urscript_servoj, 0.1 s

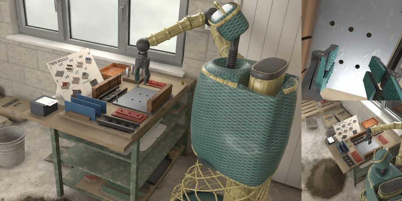R joints 130 35 51 111 -62 -68 -43, 679 -122 904, -1 0 -100, 98 21 -1, 56. Torso joints 487. Base. Camera -481 1338 1654, 54 -72 -43, -79 -61 5
servoj([2.2698, 0.6038, 0.8832, 1.9377, -1.0874, -1.1840, -0.7448])
rq_move(128)
set_torso([0.487])
set_base([0.000, 0.000, 0.0000])

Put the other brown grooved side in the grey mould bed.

servoj([2.2158, 0.5432, 0.8986, 1.7965, -1.0706, -1.1969, -0.8110])
set_base([0.000, 0.000, 0.0005])
